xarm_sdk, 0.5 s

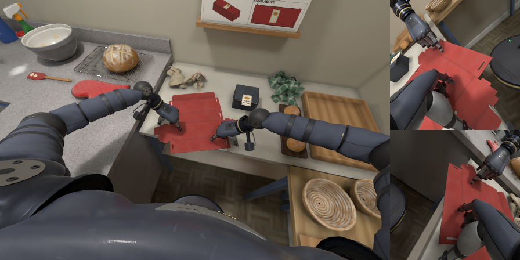R 438 -45 16, 0 -8 -100, 4 100 -8, 73, tips 15 -13 123, 15 108 123, 6 43 75, -10 40 66, -22 39 60. L 459 220 19, 0 8 -100, 4 100 8, 70, tips 15 12 123, 16 -101 125, 6 -44 75, -10 -40 66, -22 -39 59. Base. Camera 114 15 635, 50 12 -86, 23 -97 0
right.set_servo_cartesian([437.9, -45.4, 16.4, -175.2, 0.4, 177.8])
right.set_gripper_position(649)
right.move_thumb(15.3, -12.6, 122.8)
right.move_index(15.5, 107.9, 122.9)
right.move_middle(6.1, 43.3, 74.7)
right.move_ring(-10.0, 40.0, 66.4)
right.move_little(-21.8, 39.3, 60.0)
left.set_servo_cartesian([458.8, 220.1, 18.6, 175.2, -0.3, 177.7])
left.set_gripper_position(617)
left.move_thumb(15.1, 12.5, 122.9)
left.move_index(16.4, -100.9, 125.2)
left.move_middle(6.1, -43.6, 74.8)
left.move_ring(-9.9, -39.8, 66.1)
left.move_little(-21.6, -39.0, 59.4)
base.move(0.0, 0.0, 0.0)

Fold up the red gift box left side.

right.set_servo_cartesian([442.3, -46.2, 15.3, -174.8, 0.5, 179.7])
right.set_gripper_position(628)
right.move_thumb(15.1, -12.1, 122.8)
right.move_index(16.6, 107.3, 122.7)
right.move_middle(6.3, 43.7, 75.0)
right.move_ring(-10.1, 40.0, 66.3)
right.move_little(-21.6, 39.3, 60.0)
left.set_servo_cartesian([457.0, 223.6, 13.7, 174.3, -0.3, 179.7])
left.set_gripper_position(482)
left.move_thumb(15.3, 12.1, 122.6)
left.move_index(15.1, -90.9, 127.2)
left.move_middle(5.9, -42.8, 74.6)
left.move_ring(-9.9, -39.7, 66.1)
left.move_little(-21.4, -39.0, 59.5)
